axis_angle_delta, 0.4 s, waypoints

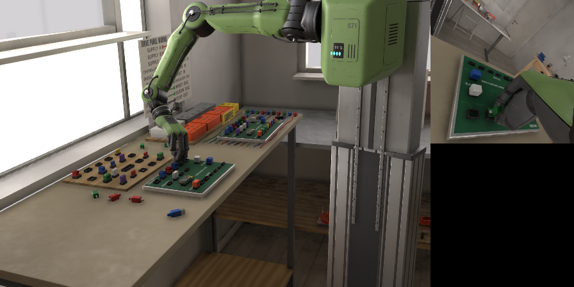R 317 -457 44, 16 12 -98, 18 97 15, 1, tips 15 38 124, 25 59 126, 6 49 123, -10 43 56. Base. Camera 1311 617 545, -70 -65 -30, -67 74 -4

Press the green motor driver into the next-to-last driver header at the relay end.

position: 0.0 -0.1 -0.3; rotation: -0.82 0.29 -0.50 0.3; gripper: 0.0; thumb: 0.6 1.5 -0.5; index: -0.4 -1.5 -0.6; middle: 0.0 -0.1 -0.1; ring: 0.0 -0.1 0.0
base: 0.0 0.0 0.0
